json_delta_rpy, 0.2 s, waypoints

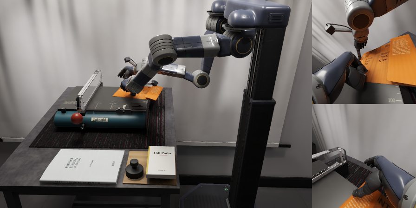R 614 -240 120, 61 -4 -79, 24 -94 23, 96, tips 19 -7 123, 21 106 124, 4 106 125, -13 107 122, -28 104 102. L 536 -78 103, 14 -44 -89, -28 84 -46, 0, tips 21 -44 81, 17 -50 125, 6 -43 75, -10 -40 66, -22 -39 60. Base. Camera 366 1278 690, 2 -90 -43, -100 -3 0

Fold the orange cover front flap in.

{"right": {"position": {"x": 0.6, "y": -1.1, "z": -5.2}, "rotation": {"roll": -1.6, "pitch": 0.6, "yaw": -0.4}, "thumb": {"thumb_x": -8.5, "thumb_y": -0.4, "thumb_z": -0.6}, "index": {"index_x": 0.4, "index_y": -0.6, "index_z": 0.3}, "ring": {"ring_x": 0.0, "ring_y": -0.1, "ring_z": 0.0}}, "left": {"position": {"x": 0.4, "y": 1.0, "z": -5.2}, "rotation": {"roll": 0.5, "pitch": 0.2, "yaw": 0.0}, "thumb": {"thumb_x": 0.6, "thumb_y": 0.1, "thumb_z": -0.5}, "index": {"index_x": -0.1, "index_y": -1.6, "index_z": 0.2}, "middle": {"middle_x": 0.1, "middle_y": 0.0, "middle_z": 0.6}, "ring": {"ring_x": 0.4, "ring_y": -0.2, "ring_z": 0.2}, "little": {"little_x": 0.1, "little_y": 0.0, "little_z": -0.1}}}
